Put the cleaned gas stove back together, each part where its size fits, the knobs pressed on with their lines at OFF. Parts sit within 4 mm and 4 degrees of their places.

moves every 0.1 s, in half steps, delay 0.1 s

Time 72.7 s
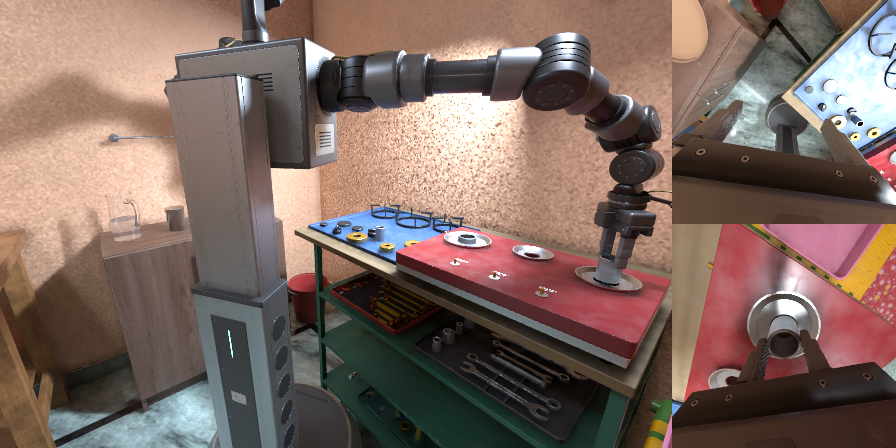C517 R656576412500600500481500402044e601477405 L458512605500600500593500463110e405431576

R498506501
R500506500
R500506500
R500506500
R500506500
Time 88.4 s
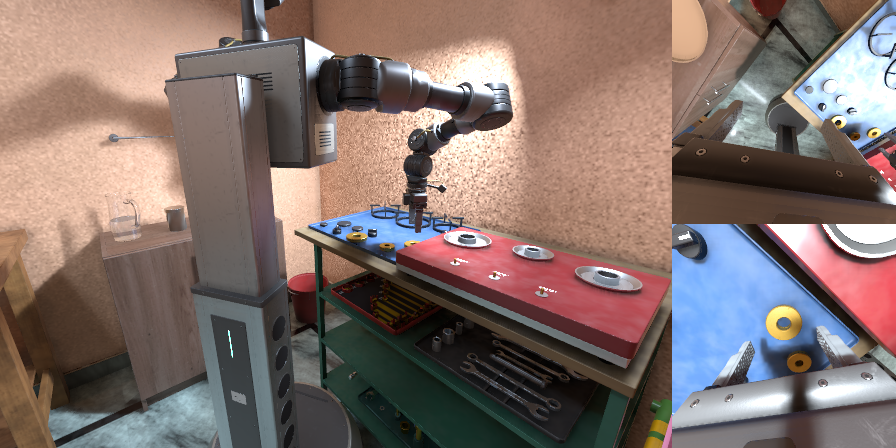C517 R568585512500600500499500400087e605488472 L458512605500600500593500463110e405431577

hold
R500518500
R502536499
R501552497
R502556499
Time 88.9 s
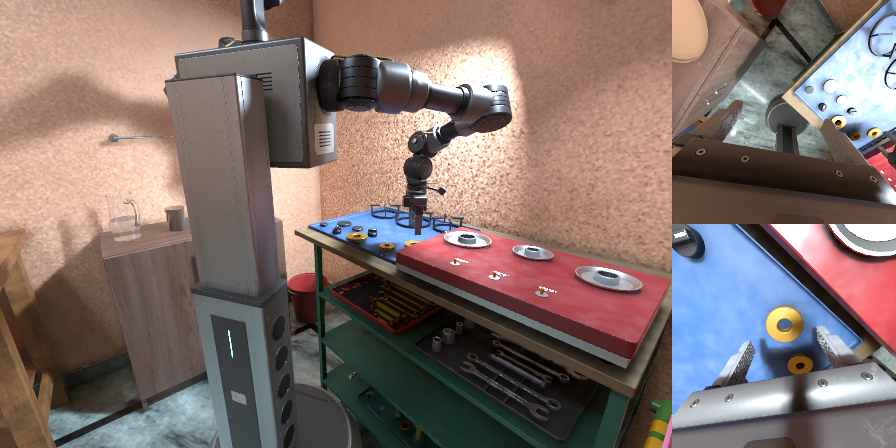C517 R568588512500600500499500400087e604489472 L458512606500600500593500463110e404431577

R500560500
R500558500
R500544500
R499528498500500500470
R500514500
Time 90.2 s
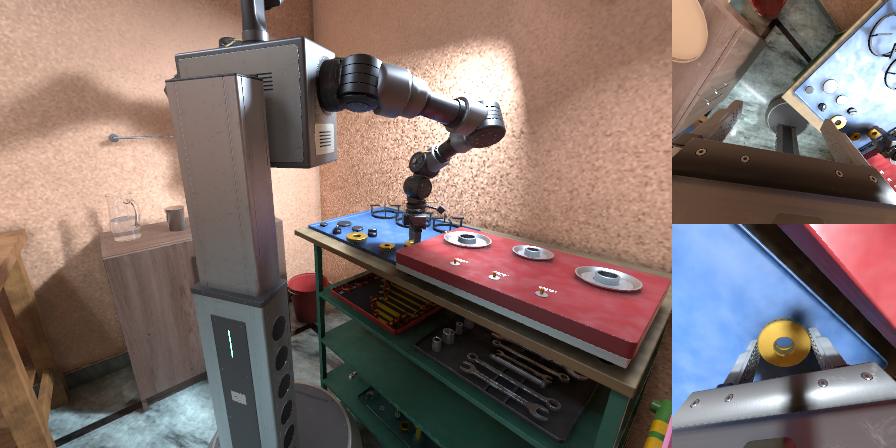C517 R569603512500600500499500400067e602498474 L458512606500600500593500463110e404431577

R508412493e517446483
R516390481e523432465
R534390459e526430439
R554412434e528440404
R575440411
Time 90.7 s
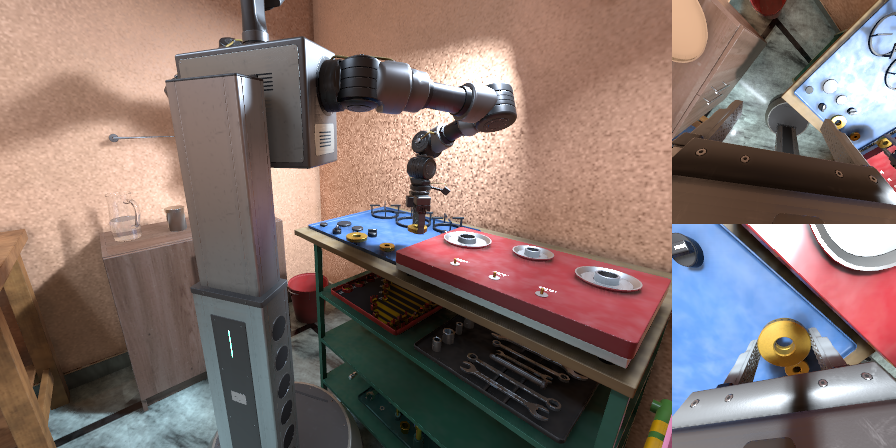C517 R573582507500600500499500400067e607484462 L458512606500600500593500463110e405431576

R589458396
R597474388
R596482387
R595488389
R596488386
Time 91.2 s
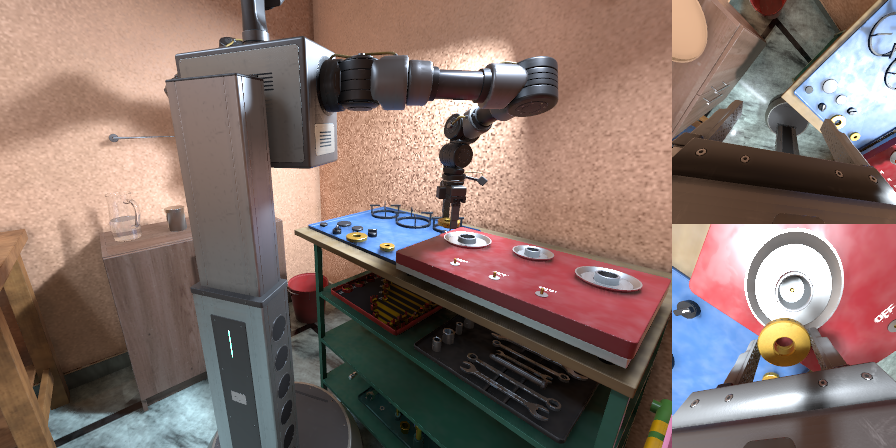C517 R594574483499600500499500400067e608479427 L459511605500600500593500463110e405431577

R598490388
R598490386
R597490388e463496414
R597490388e465498425
R597490390e471500440
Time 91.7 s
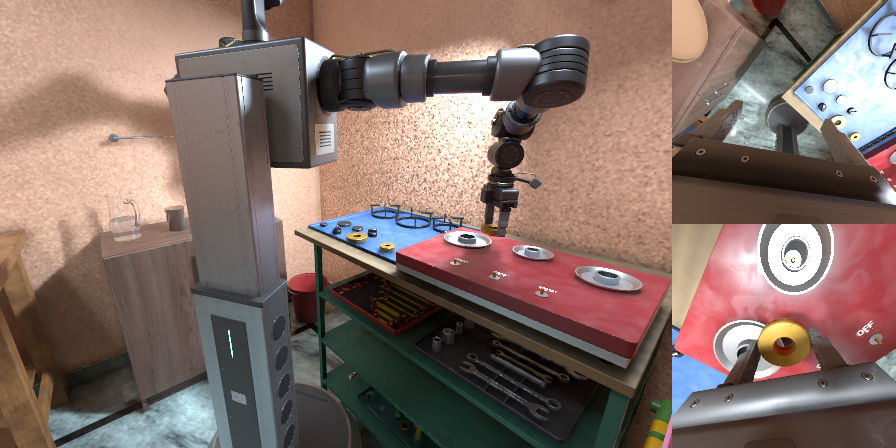C517 R617572456499600500499500400067e600477403 L458512605500600500593500463110e404431576

R597490388e477496457
R596490387e484496470
R597490388
R599490388
R594492394
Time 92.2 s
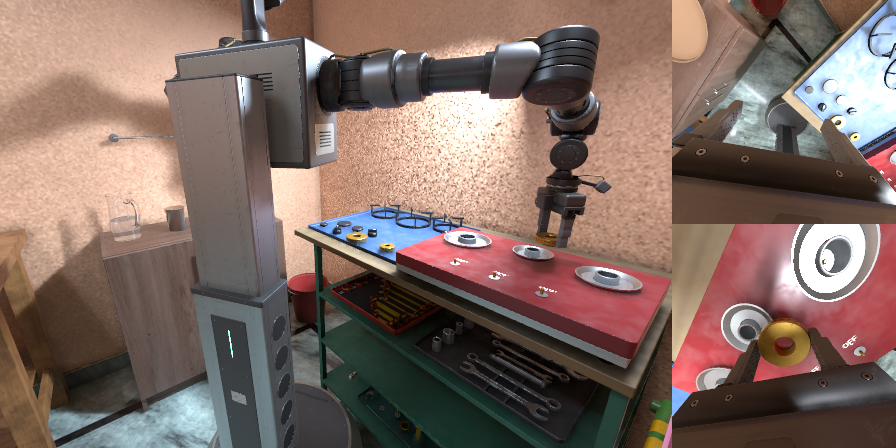C517 R638571432499600501499501400067e596476396 L458512606500600500593500463110e404431576

R581504409
R562520432
R536530461
R517532483
R503524497
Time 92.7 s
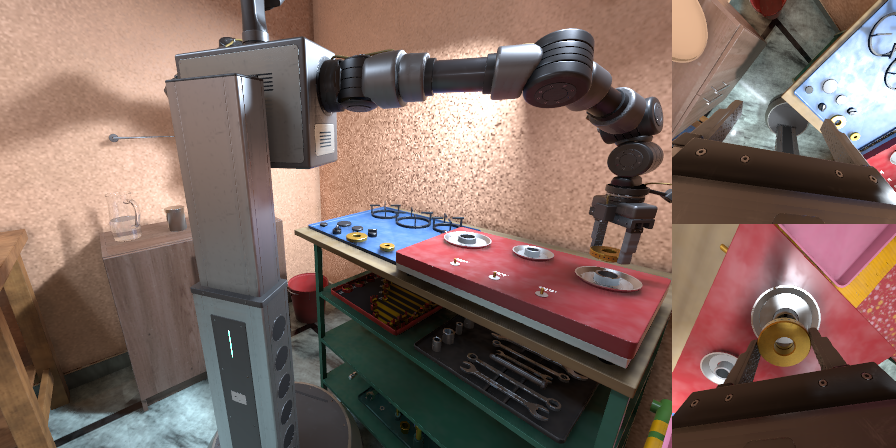C517 R655574412500600501499501400067e600477404 L459511606500600500593500463110e404431576

R500512500
R498504501
hold
hold
hold
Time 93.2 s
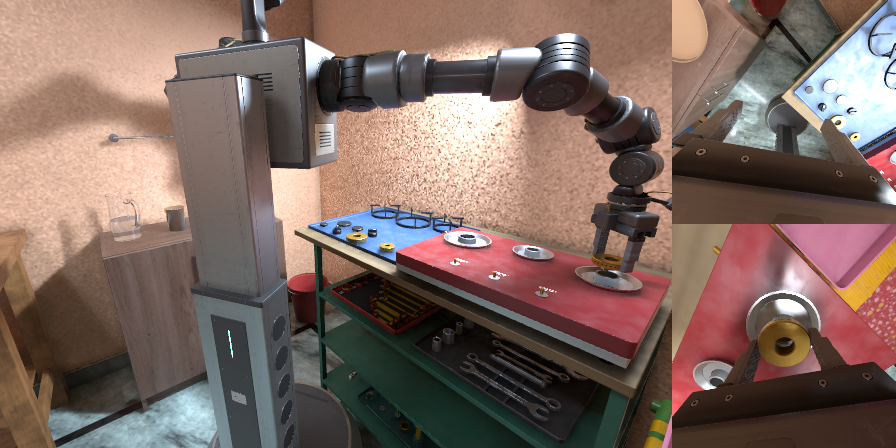C517 R656577412500600500499500400067e601477405 L458511605500600500593500463110e405431576

R503508501
R503516501
R503520501
R500518500
R499518503
R498516501
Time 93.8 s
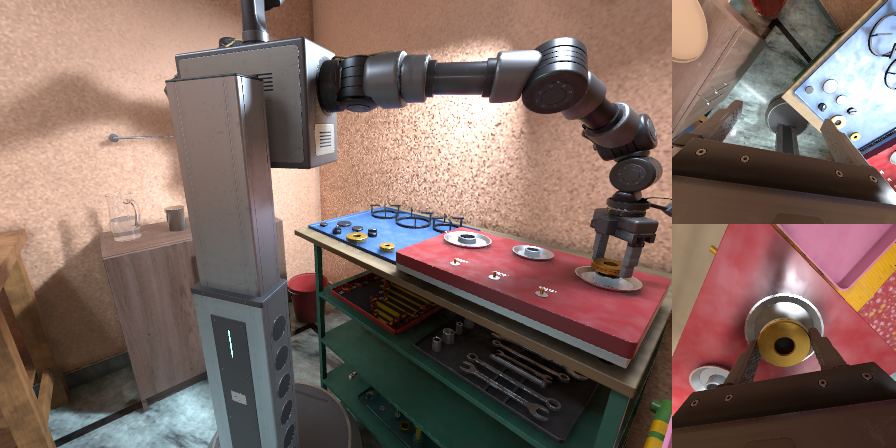C517 R656581412500600500499500400067e602478408 L459512606500600500593500463110e405431576

hold
hold
hold
R500500500500500500514
hold
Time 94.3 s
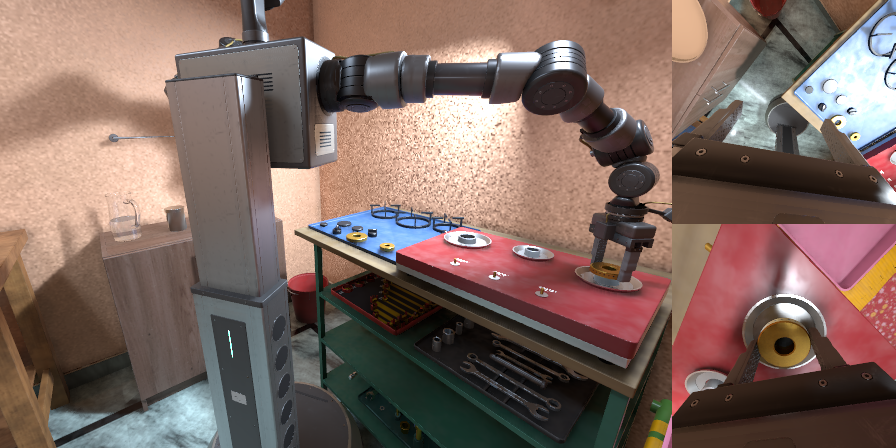C517 R656582412500600500499500400067e602479408 L458512606500600500593500463110e405431576

hold
hold
R498496501
R499478503
R492458507
R474452521
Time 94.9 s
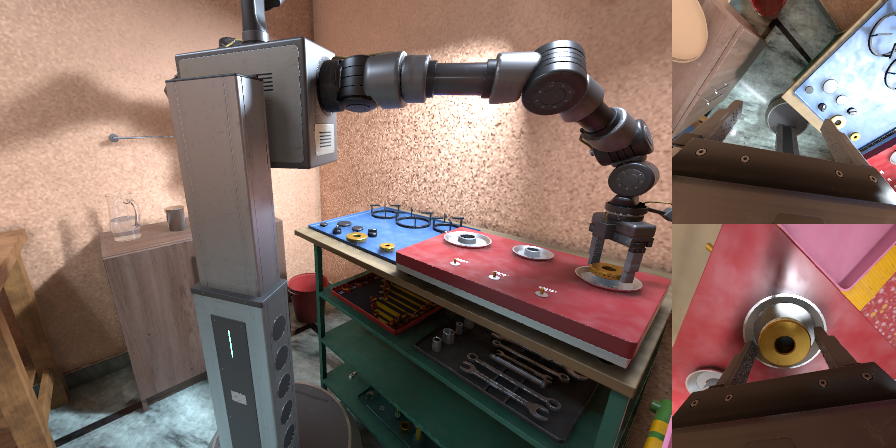C517 R656581412500600500499500400081e602478408 L458512606500600500593500463110e405431576

R451458540e470492445
R425474563500498500500
R404488586500494500497
R391500595500492500500
R386504601501492502500
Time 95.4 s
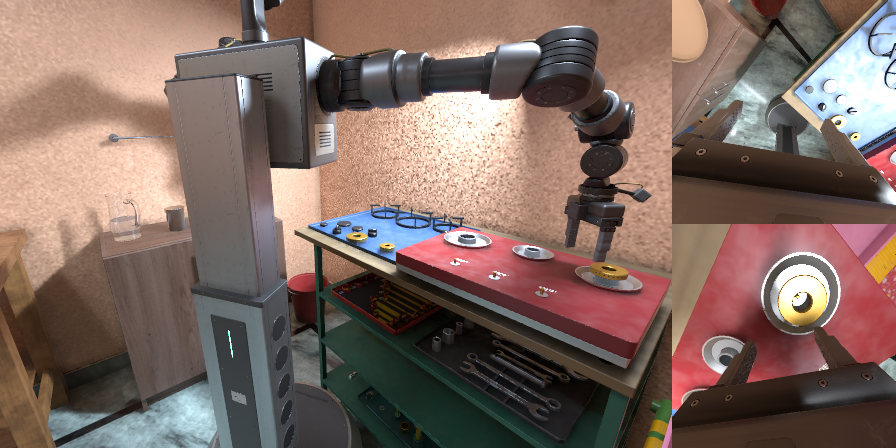C517 R641573425501600500501500400078e595476395 L458511605500600500593500463110e405431576

R385506602501492502500e501506502
R384506600501492502500e511508517
R384508600501490502500e518508532
R382510600501490502497e529508553
R385510602501490502500
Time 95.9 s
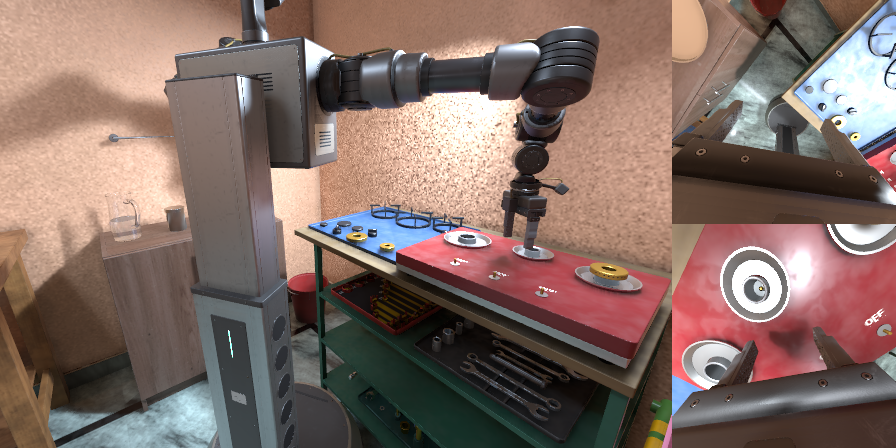C517 R614575449501600500508500400075e598477399 L458511605500600500593500463110e405431577

R385508602501490502500
R384508600501490502500
R384508600501490502500
R384510600501490502500
R386510599501490502500
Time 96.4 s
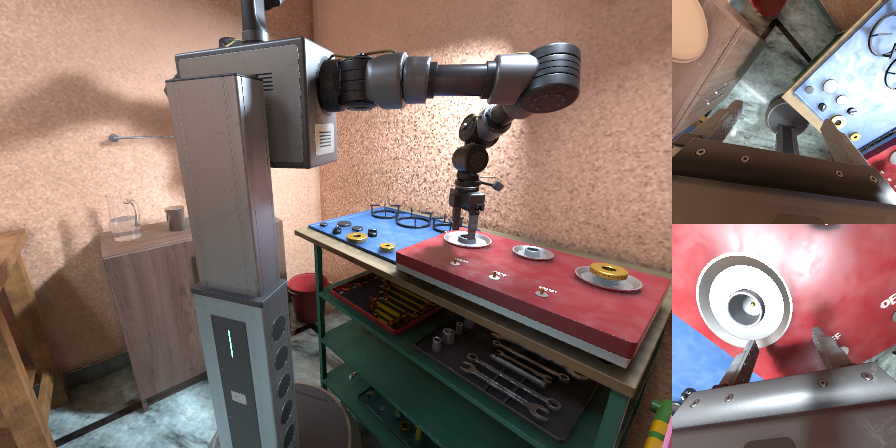C517 R587577472501600500516500401075e608479426 L458511605500600500593500463110e405431576

R386516599499490503500e514520683
R386520599501492502500
R389524598500494500500
R388528594500494500500
R395538589
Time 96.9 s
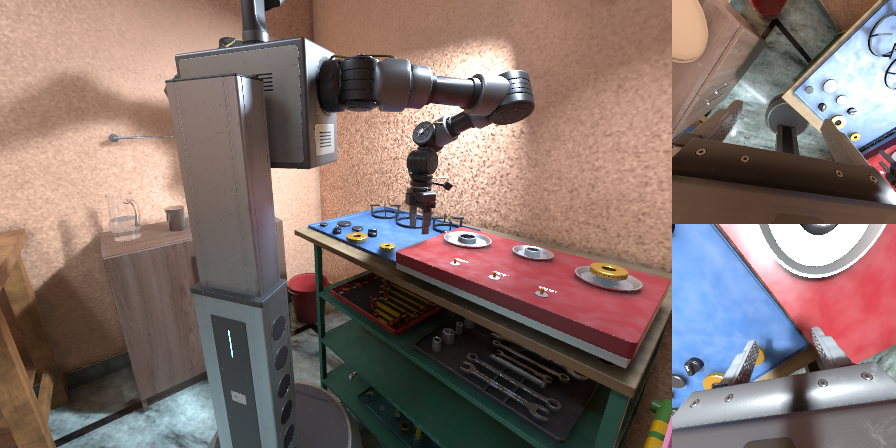C517 R564580493500600500522500403075e608484461 L458512606500600500593500463110e405431576

R408544578
R437544554
R466538528e470528546
R488526509
R497514503
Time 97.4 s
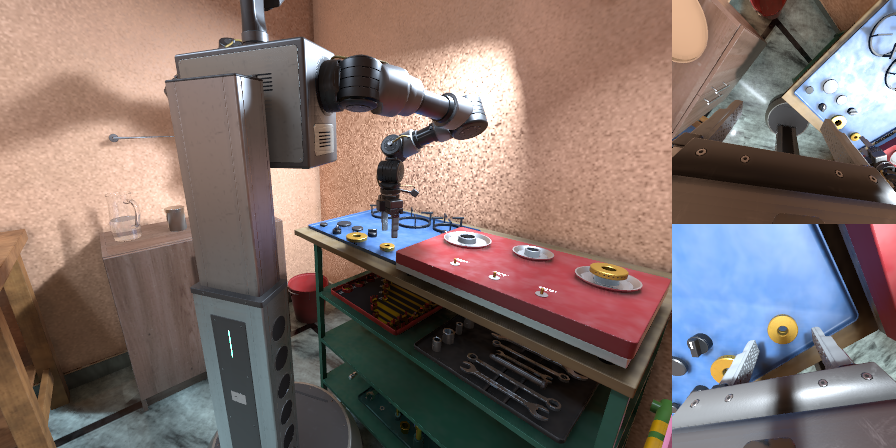C517 R545590509501600499524499403075e596494490 L458512606500600500593500463110e405431576

hold
hold
hold
R498516501
R497534499
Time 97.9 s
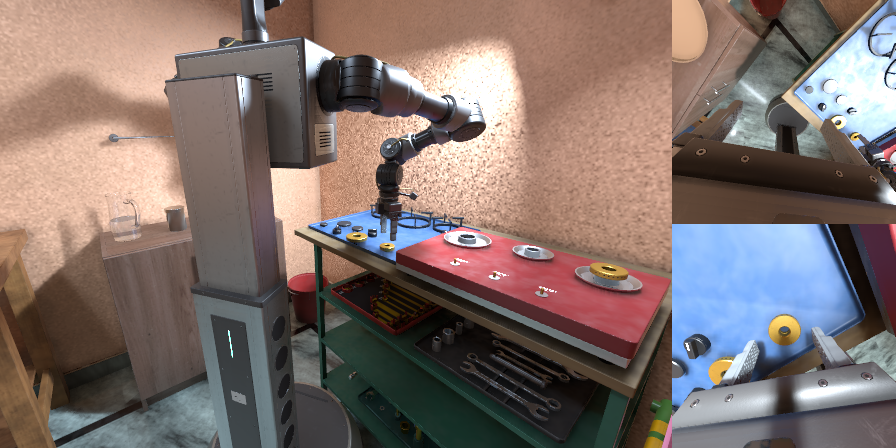C517 R544592510500600500524500403075e595496490 L458512606500600500593500463110e405431576

R499550496
R499550498
R500542500
R500528500500500500469
R500514500
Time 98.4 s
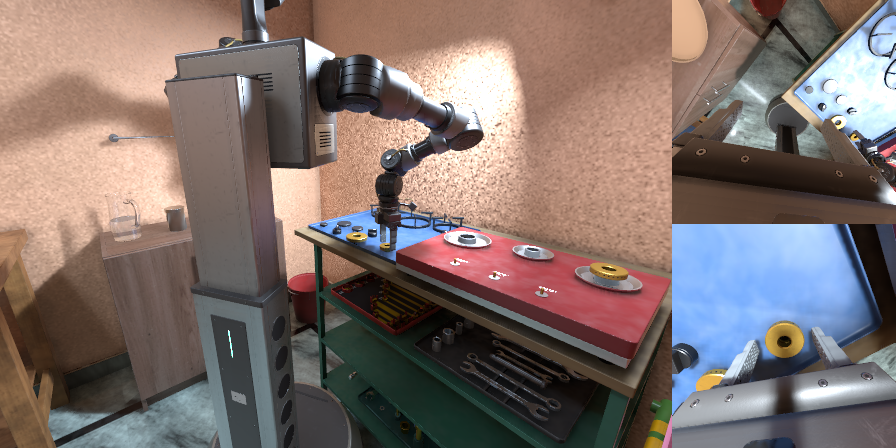C517 R544601509500600500524500403075e594502489 L458512606500600500593500463110e405431576

hold
hold
hold
hold
hold
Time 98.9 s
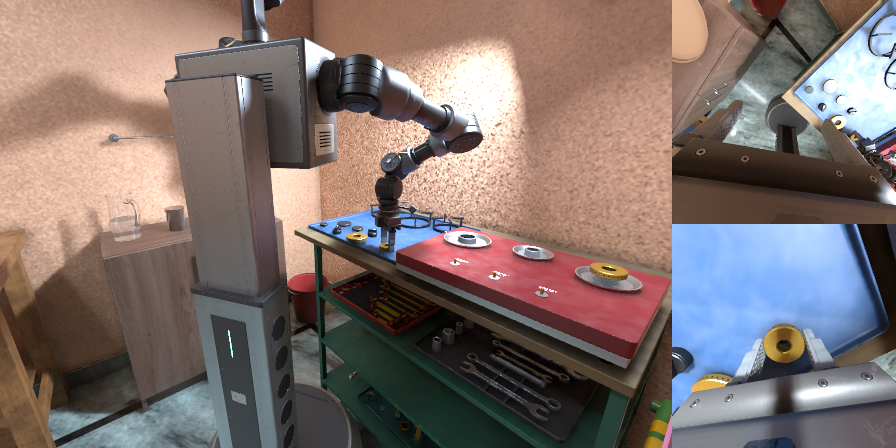C517 R544603510500600500524500403053e593503489 L458512606500600500593500463110e405431576

hold
R501478497
R507454495
R528430483
R552420467e547432444
R581416448e561424402
R596422438e562428371
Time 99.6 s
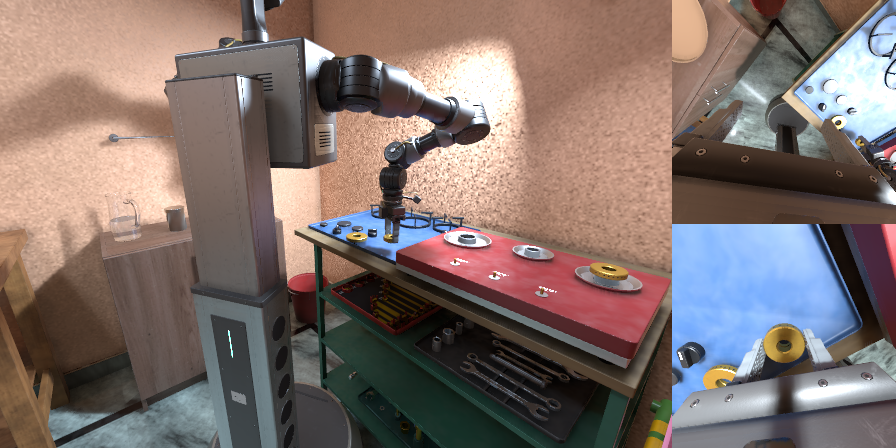C517 R549592507500600500524500403053e598495484 L458512606500600500593500463110e405431576

R610434428500500500500e554436345
R613448427e538450336
R619462425e523460331
R621470424e508470334
R623476423
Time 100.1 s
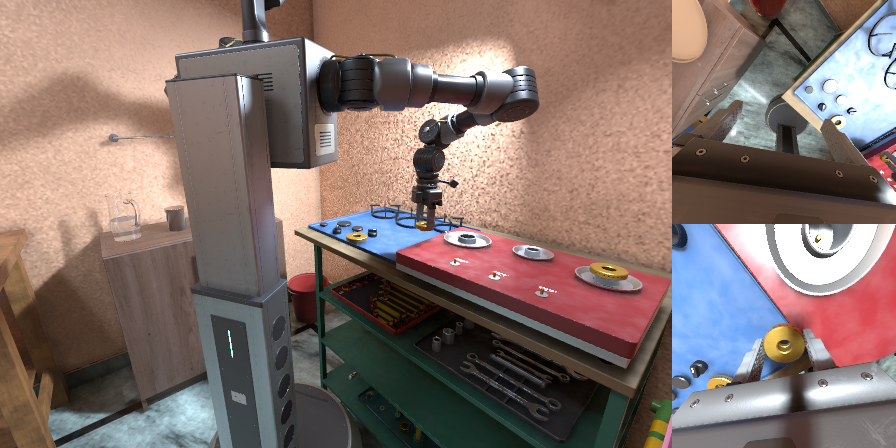C517 R574578491500600500524500403053e609481449 L458512605500600500593500463110e405431576

R623480423
R623484423
R625484423
R624486421
R623486423
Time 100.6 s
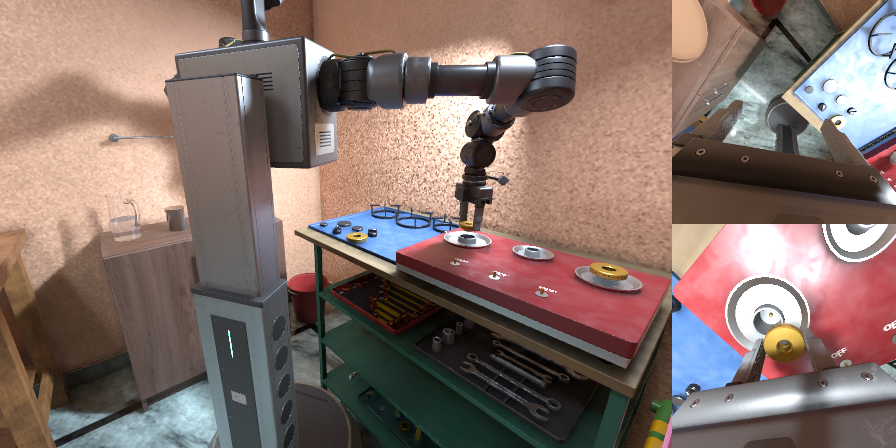C517 R606573471500600500524500403053e604477414 L458512605500600500593500463110e404431577

R623486423
R618488427e487504473
R599502439
R575516454
R543528473
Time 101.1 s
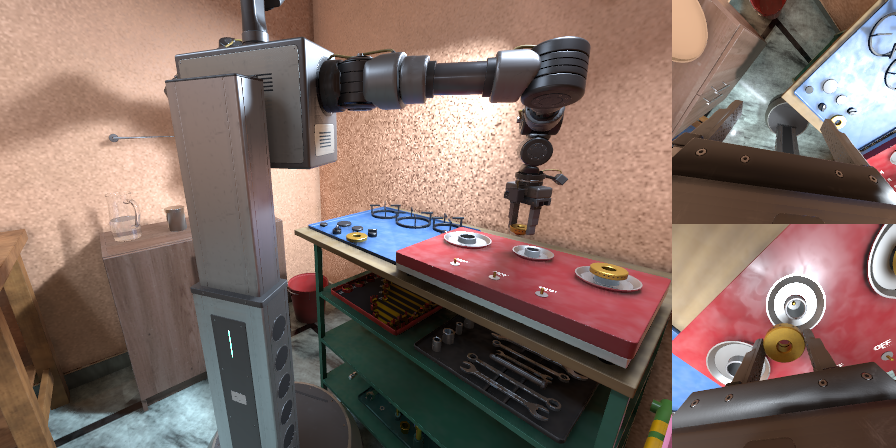C517 R631571455500600501524501403053e602477408 L458512605500600500593500463110e404431576

R519530488
R504524499
R500514500
hold
hold
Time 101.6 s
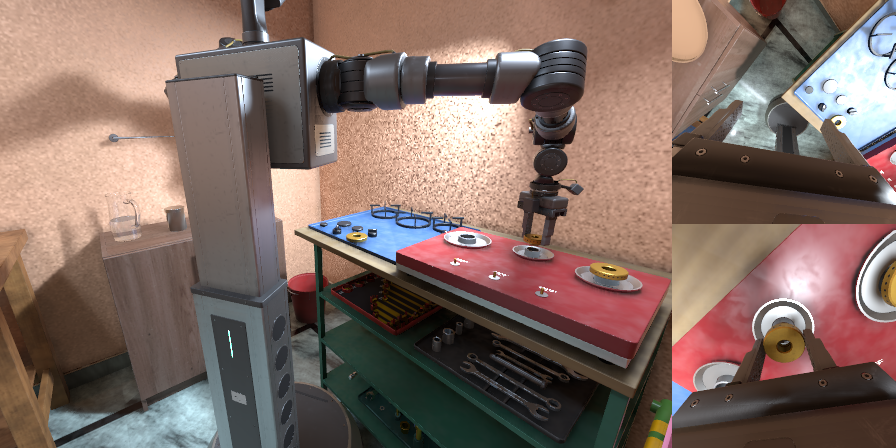C517 R637577451500600500524500403053e603478410 L458512606500600500593500463110e405431576

hold
R501506502
R501516504
R501520504
R501518502
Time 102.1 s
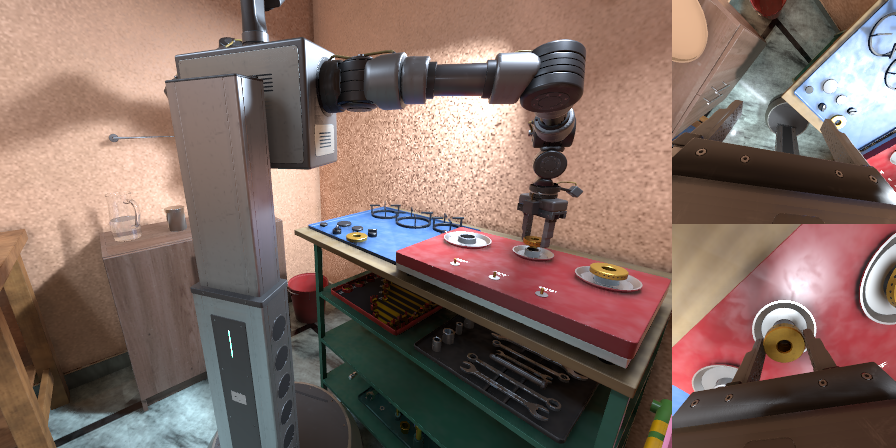C517 R637579452500600500524500403053e603478411 L458512605500600500593500463110e405431576

R498516501
R497516499
hold
R500504500
hold
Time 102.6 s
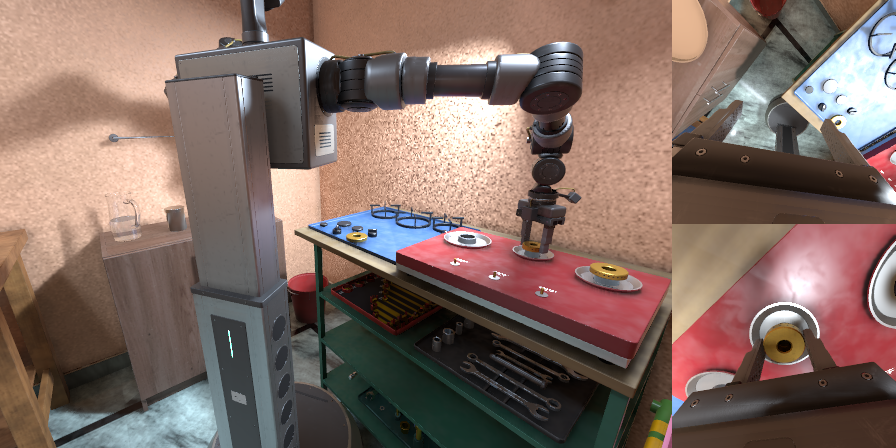C517 R637583452500600500524500403053e604479413 L458512606500600500593500463110e405431576

hold
R500500500501500502514
hold
hold
hold
R498488501
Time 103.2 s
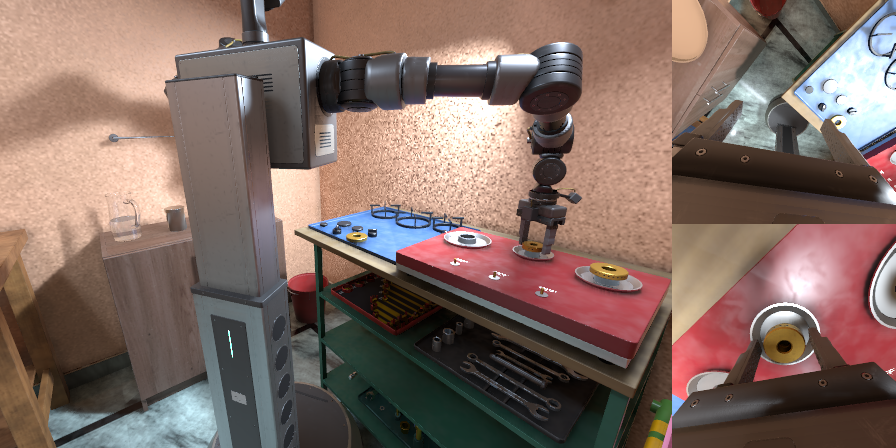C517 R637583452499600500524500403067e604479413 L458512606500600500593500463110e405431576

R496468501
R485454510
R464452524500498500500
R436464546500496500504
R410482566500496500500
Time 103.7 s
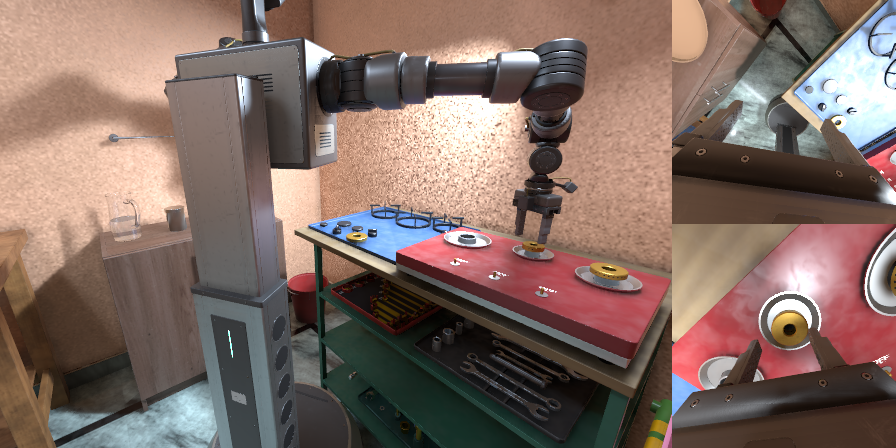C517 R631574456500600501525501403067e603477410 L458511605500600500593500463110e405431576

R391496580500494500511
R381502586500494500500
R379506587500492500507
R379510587501492502500e524502585 Le501500502
R381510586501490502507
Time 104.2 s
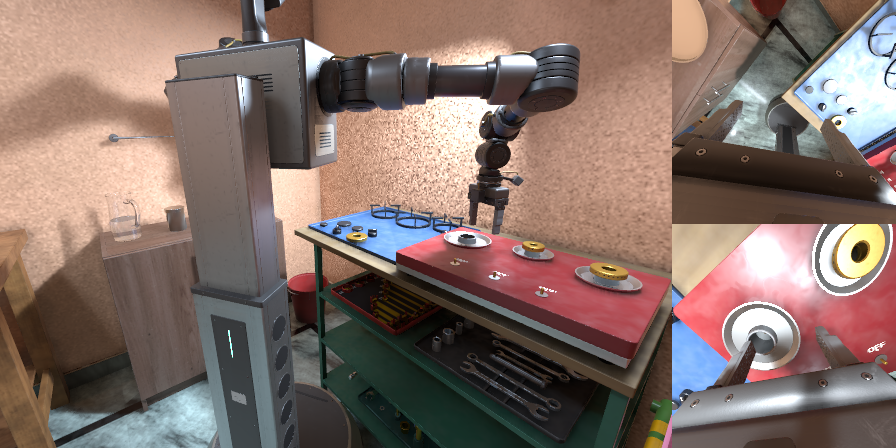C517 R604575475500600500530500405085e606478421 L458511606500600500593500463110e405431576

R380510589501490502500
R378512585498490501507
R379512587500490500500
R381514586500488500505e494518654
R381518586501490502500e480516662
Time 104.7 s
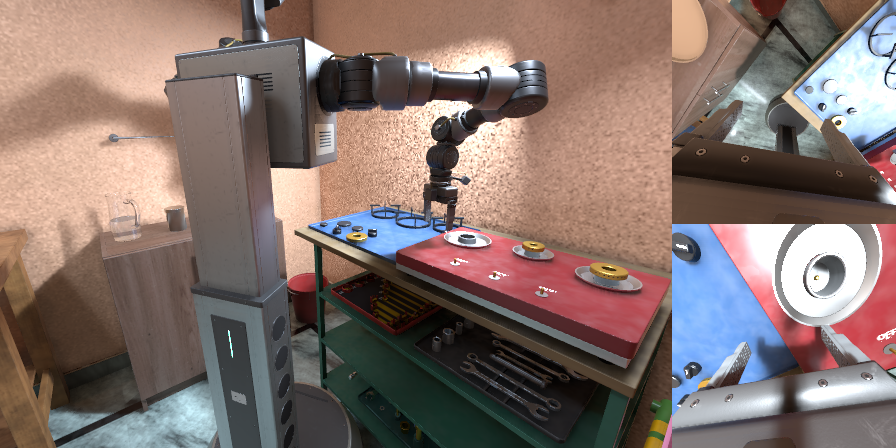C517 R576577496501600500539500408104e609481453 L458512606500600500593500463110e405431577

R383518585501490502500
R380518584501490502500
R380518584500490500500
R379518587500492500500
R381518586500492500500
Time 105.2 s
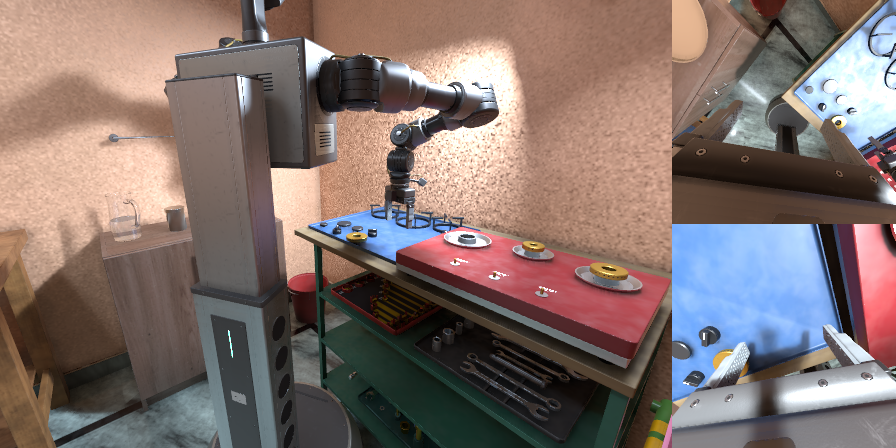C517 R548582516500600500545500411104e597487491 L458512606500600500593500463110e405431577

R379518587e404520631
R386520582500496500500
R392524577
R415528558501498502500
R446530538503498501500
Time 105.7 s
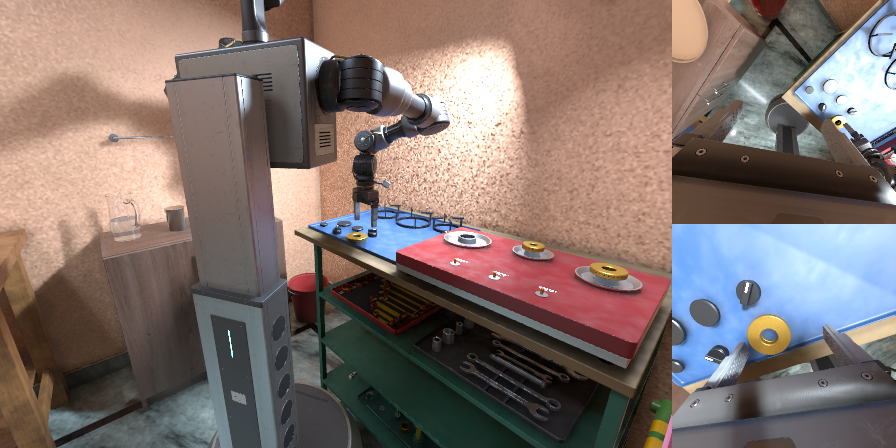C517 R524587533500600499548499412104e578491514 L458512606500600500593500463110e405431577

R475524518
R491518505
hold
hold
hold
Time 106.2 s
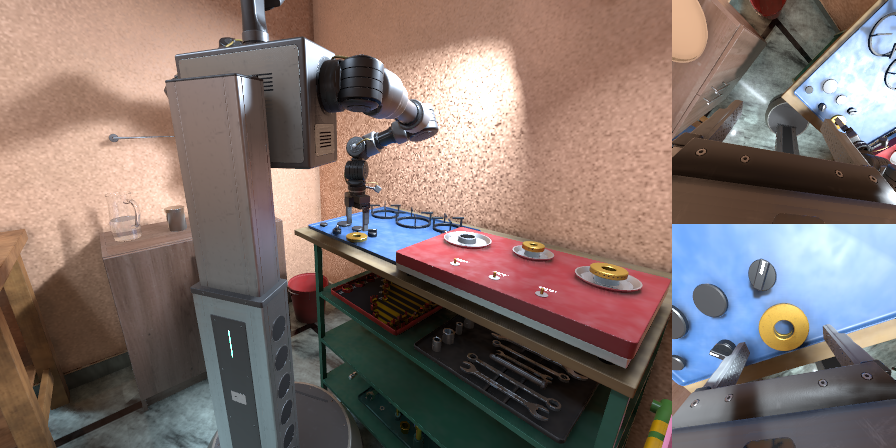C517 R519591537500600500549500413104e570496519 L458511605500600500593500463110e405431577

R500516500
R502536499
R502552499
R502554499
R500546500
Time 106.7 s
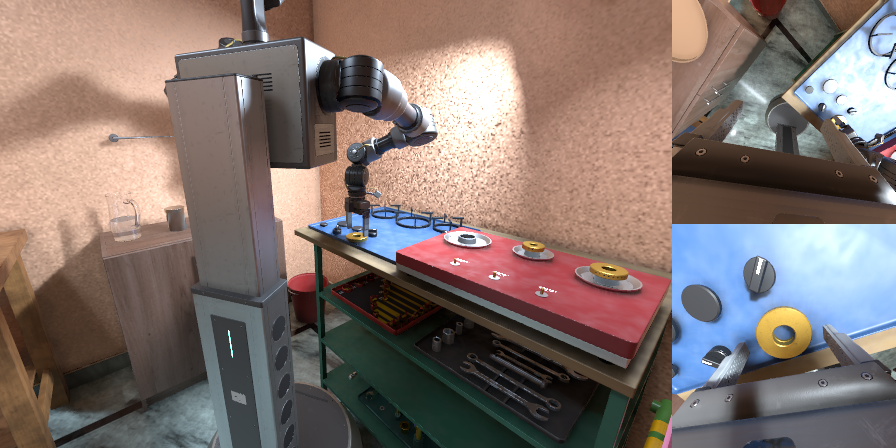C517 R519599537500600500549500413104e569502518 L458512606500600500593500463110e404431577

R500532500500500500470
hold
R500504500
hold
hold
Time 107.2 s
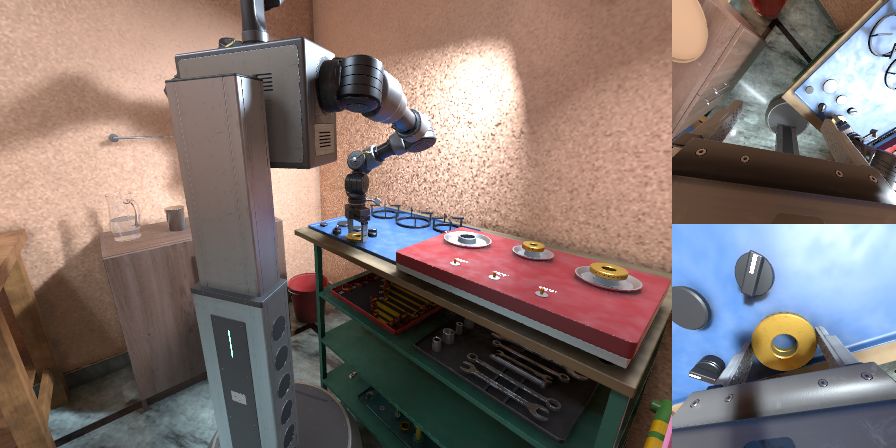C517 R519603537500600500549500413083e568505517 L458512606500600500593500463110e404431577

hold
R501476497
R505452496e509462507
R523432487
R546430470497500499500
R580440446
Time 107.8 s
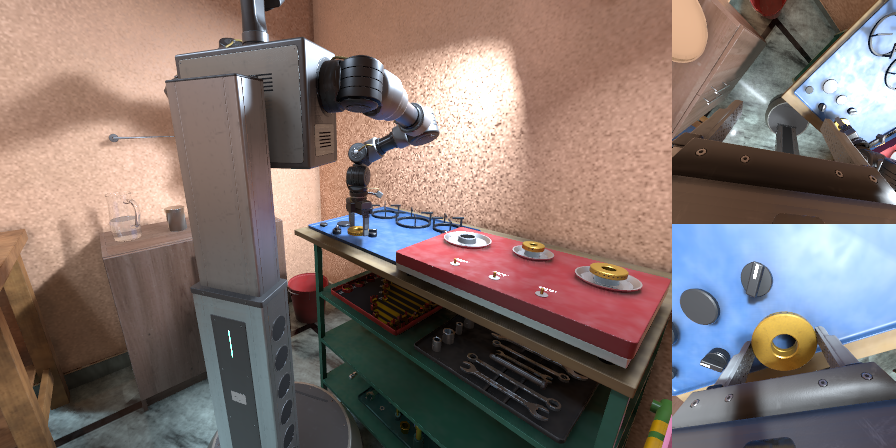C517 R521595535500600500549500413083e571499517 L458512606500600500593500463110e405431576

R607452427
R624464416
R628466415e604460373
R628464415e595454361
R624462416e582458351
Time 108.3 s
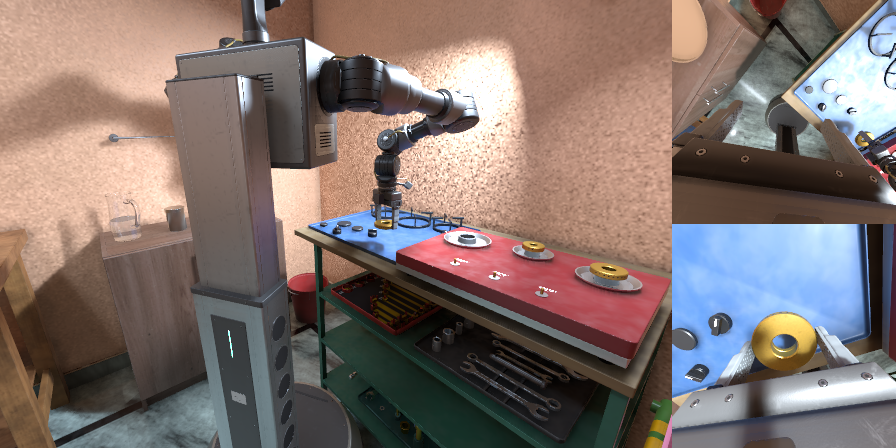C517 R547584518500600500549500413083e593489497 L459512606500600500593500463110e404431576

R623462417e569460343
R624464414e556464333
R626464416e538466336
R626464416e524470337
R624464416e509476345
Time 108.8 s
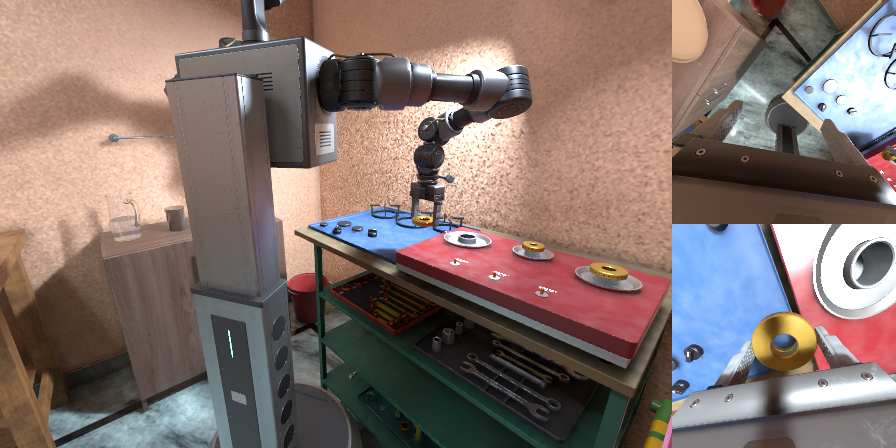C517 R577576499500600500549500413083e608480459 L458512606500600500593500463110e404431577

R620466420e498484360
R602482431e491494392
R578498447
R547518467
R525528486
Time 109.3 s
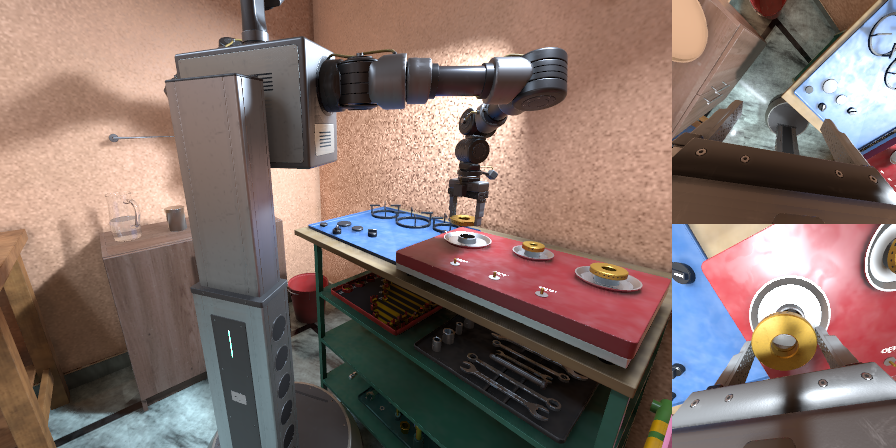C517 R601572482500600500549500413083e608477429 L458511605500600500593500463110e404431577

R507526497
hold
R497502499
hold
hold
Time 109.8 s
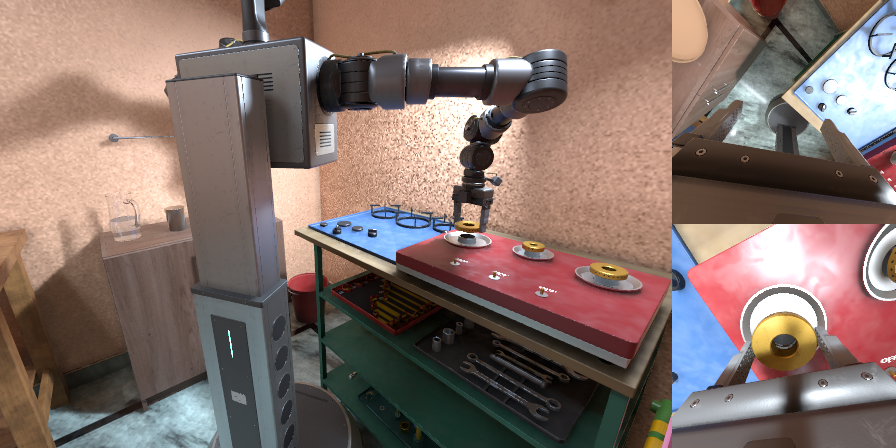C517 R603576481500600499549499413083e608478428 L458512606500600500593500463110e404431577

hold
hold
R499510503
R497520503
R498524501
R499518498
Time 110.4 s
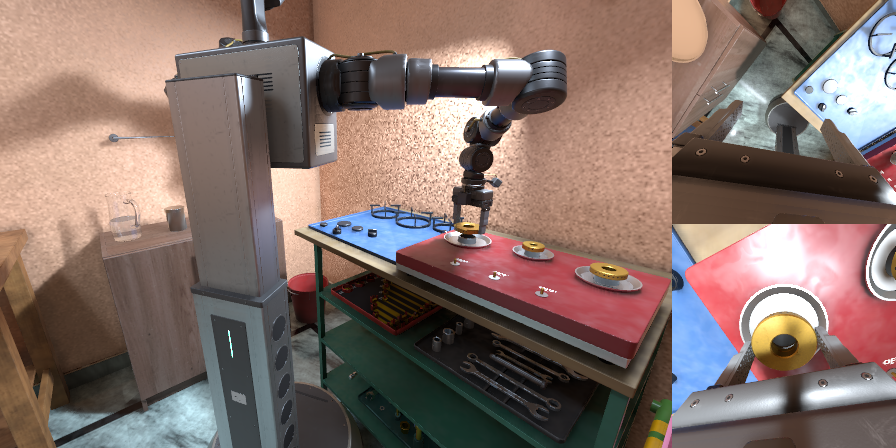C517 R603579481500600499549499413083e608479430 L458512606500600500593500463110e404431577

R500516500503500501500
R498514501
R498510501
hold
hold
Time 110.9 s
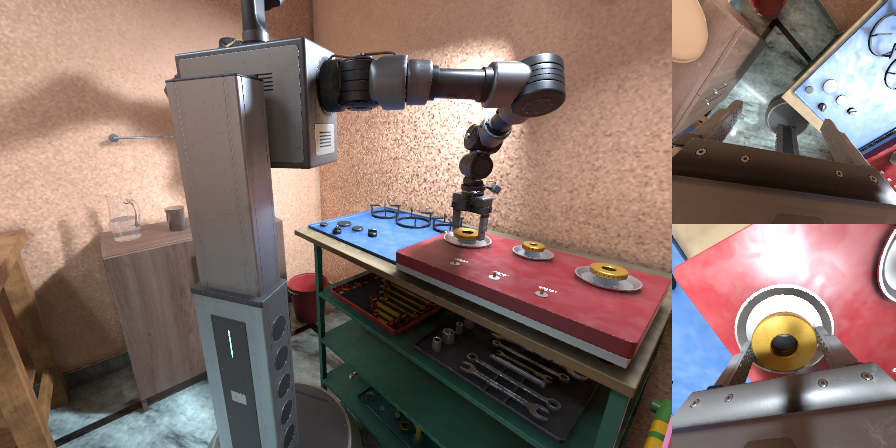C517 R603582481500600500549500413083e608480430 L458511605500600500593500463110e404431577

hold
R500498500
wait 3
R500500500500500500514
hold
hold
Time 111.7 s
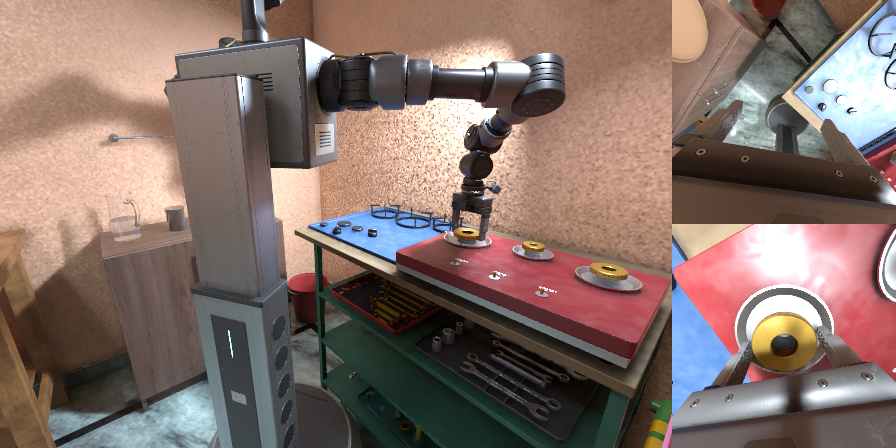C517 R603582481500600500549500413097e608480430 L458512606500600500593500463110e404431577

hold
R500498500
R498482501
R495462504
R479452519500502500500
R463458538500504500495
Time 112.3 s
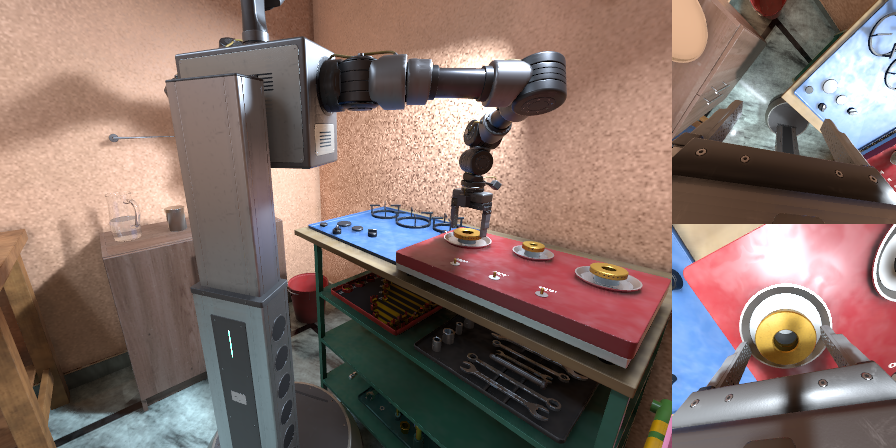C517 R602577482500600501549501413097e608478429 L458512605500600500593500463110e404431577

R438472567500508500500
R416488590498510501489
R403500605498514501500e503500642
R397508607498516501493
R399514607500518500500
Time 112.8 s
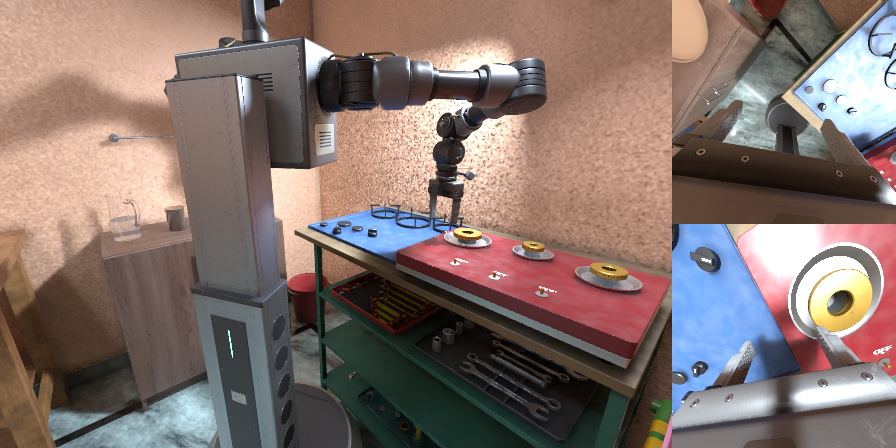C517 R585574500500600500542500409080e609478447 L458512606500600500593500463110e404431577

R397518606500520500494
R399522605500520500500
R399524605500522500497
R399526607500522500500
R399524607502522499500e423522630
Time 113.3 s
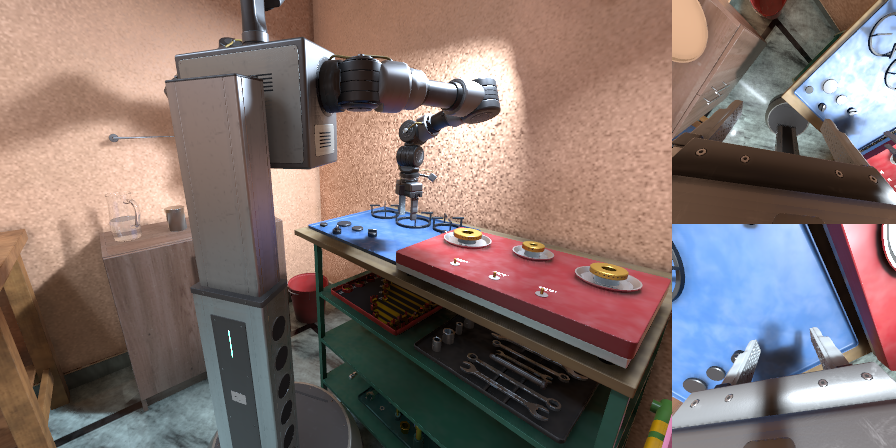C517 R559579527500600499525499403070e598484489 L458512606500600500593500463110e405431576

R398524607502520499500
R397522606502518499500
R399524605500516500500
R399524605501514502500
R405526600503510501500
